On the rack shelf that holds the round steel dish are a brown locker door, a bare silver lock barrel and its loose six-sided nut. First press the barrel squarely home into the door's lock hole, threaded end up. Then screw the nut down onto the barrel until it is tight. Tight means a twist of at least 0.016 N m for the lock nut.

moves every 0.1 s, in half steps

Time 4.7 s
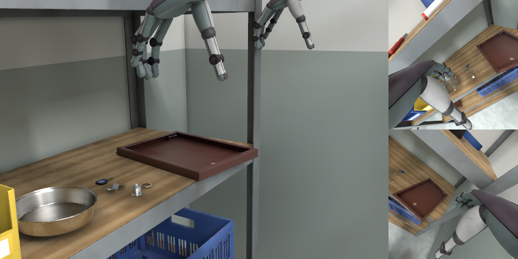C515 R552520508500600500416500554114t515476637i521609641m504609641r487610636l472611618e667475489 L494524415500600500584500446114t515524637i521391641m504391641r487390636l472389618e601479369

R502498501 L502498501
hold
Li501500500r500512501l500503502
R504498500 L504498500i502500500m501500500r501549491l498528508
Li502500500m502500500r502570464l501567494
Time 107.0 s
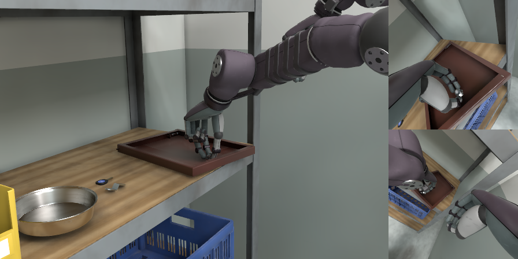C515 R561539504500600500416500554000t514538638i521547641m504545640r487547636l473549621e677495492 L505585496500600500556500417016t515475640i524443641m506445640r491468570l478468563e569513398

Lm500504501
Lm500504500
Lt500495499i500501500m500500499
L503500499t500491498i500503499m500501498r500500497l500500497
L503500499500512500500r500500496
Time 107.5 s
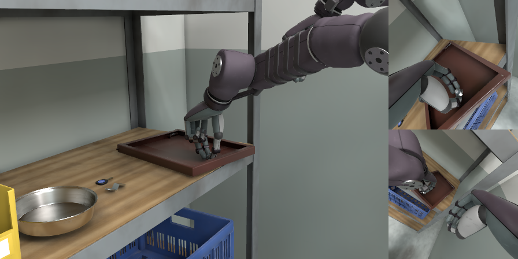C515 R561539504500600500416500554000t514538638i521547641m504545640r487547636l473549621e677495492 L505585496500600500556500417013t515473639i524443640m506447640r491468568l478468561e569513398

L502500501500542500500l500500497e460534481
L501500503500572500500r500499496l500499497
L502500501501594498500t501493499i499503499m500502499l500499497
L502500501501608498500r500499497l500499497
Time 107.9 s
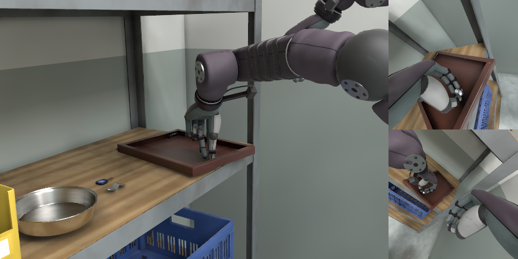C515 R561539504500600500416500554000t514538638i521547641m504545640r487547636l473549621e677495492 L505585496500600499516499401012t515472639i523443640m506447640r491467563l478467557e560521395

L504500502503602499500
L504502500503568499500t500499500i500499500m500498500r500501501l500501501
Lt499505500i500495501m501492500r500501506l500501505
Lt499508500i501493501m501489501r500501507l500501506
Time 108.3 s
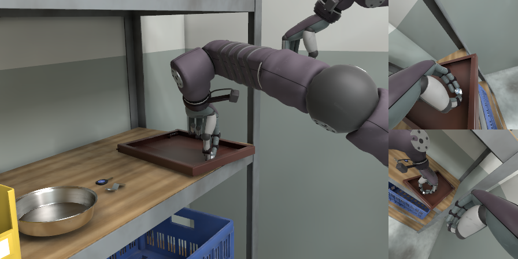C515 R561539504500600500416500554000t514538638i521547641m504545640r487547636l473549621e677495492 L505585496500600501478501402018t515474639i523441640m506442640r491468567l478468560e551533397

Lt500508500i501493501m500490501
L501500498t500507501m500496501r500500502l500500502
Lt500505501i500499500m500499500
Lt500505501
hold
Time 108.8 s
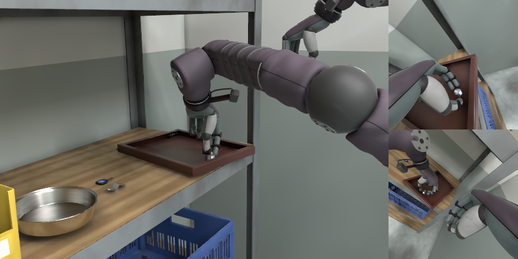C515 R561539504500600500416500554000t514538638i521547641m504545640r487547636l473549621e677495492 L505585496500600500477500403030t515481640i524436640m506436640r491468570l478468563e551533398

hold
L500500500500484500500
L500500500500464500500t500501500
L501500498500436500500t500495499i499502499m500502499r500500499l500500499
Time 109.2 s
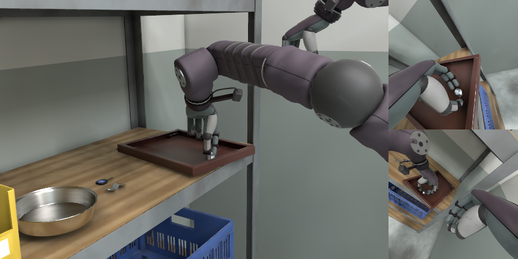C515 R561539504500600500416500554000t514538638i521547641m504545640r487547636l473549621e677495492 L505585497500600500490500400031t514481640i524436640m506436640r491468570l478468562e553531397

L503500499500412500500t501490499i499504499m500504499r500500496l500500497e561422482
L504500500500402500500t502490499m500504499
L504500500502402501500t501493499i500503500m500503499r500500496l500500497
L503498499503426503500t500505501i501498501m500498501r500500504l500500503
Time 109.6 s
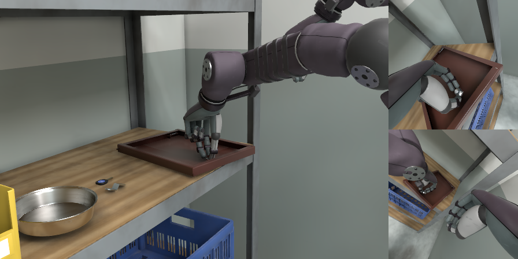C515 R561539504500600500416500554000t514538638i521547641m504545640r487547636l473549621e677495492 L505585496501600499546499411018t514473638i523440640m506440639r491468565l478468559e564517396

L503498499503458503500t501507501i501498501
Lt502508501r500500504
Lt501502501i500502500m500502500
L503500499500500500500t500496501i500505500m500505500
